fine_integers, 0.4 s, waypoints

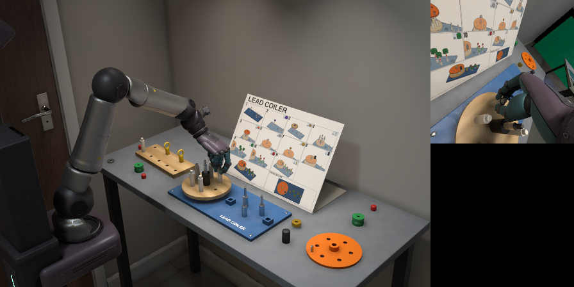R 553 -82 890, -2 -2 -100, 34 -94 2, 7, tips 15 36 124, 23 57 125, 5 59 125, -10 43 56, -22 41 51. Base. Camera -463 -1225 1733, 59 68 -44, 74 -68 -5
55341,-8212,88971,30729,5458,-438,673,1457,3600,12419,2321,5666,12482,547,5878,12518,-995,4302,5585,-2176,4132,5076,0,0,0

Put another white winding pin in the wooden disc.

55212,-8103,87606,30760,5448,-494,0,1600,5248,11829,2172,4913,12195,537,5014,12151,-1007,4327,5572,-2138,4132,5069,-3,1,0
